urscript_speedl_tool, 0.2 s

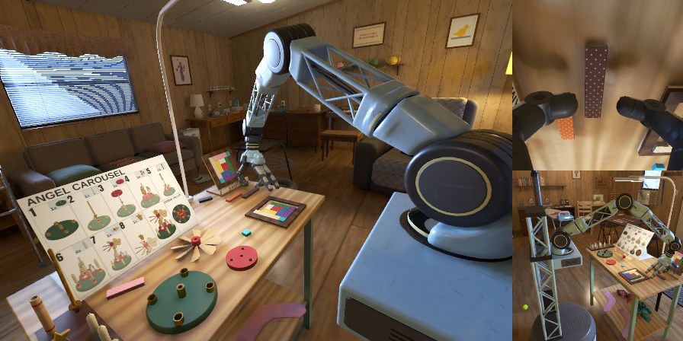R -52 454 1019, -9 98 -20, 82 -4 -57, 40, tips 0 -33 158, 30 125 157, 0 30 160, -30 125 157. Base. Camera 493, -2 35 94, 100 7 0

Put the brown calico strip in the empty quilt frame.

speedl(in_tool([-0.001, -0.002, 0.002, 0.00, 0.00, 0.00]), a=5)
rq_move(188)
set_thumb([0.000, 0.000, 0.000])
set_index([0.000, 0.000, 0.000])
set_middle([0.000, 0.000, 0.000])
set_ring([0.000, 0.000, 0.000])
set_base([0.000, 0.000, 0.00])
